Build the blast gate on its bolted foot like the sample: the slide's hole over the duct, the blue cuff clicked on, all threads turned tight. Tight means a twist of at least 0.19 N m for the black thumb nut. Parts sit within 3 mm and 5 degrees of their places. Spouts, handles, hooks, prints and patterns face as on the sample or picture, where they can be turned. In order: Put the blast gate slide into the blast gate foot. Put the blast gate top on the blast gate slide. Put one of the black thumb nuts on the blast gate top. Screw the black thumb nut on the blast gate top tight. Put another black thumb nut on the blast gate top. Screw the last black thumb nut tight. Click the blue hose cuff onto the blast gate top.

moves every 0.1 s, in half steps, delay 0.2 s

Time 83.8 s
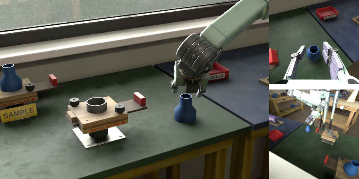C524 R536611498503567574600500496054e604545505

R501532511
R499522504500500500470
R499512502
hold
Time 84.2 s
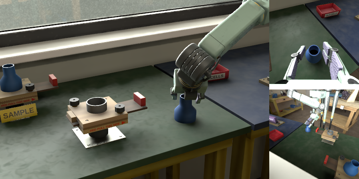C524 R537618501504567574600499496055e604548507

hold
hold
hold
hold
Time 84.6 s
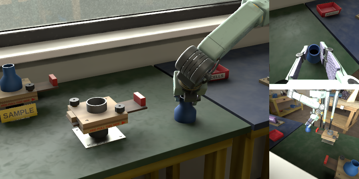C524 R536619501504567574600499496035e603549507

hold
R500490500
R498476499500498500500
R496458499500490500500
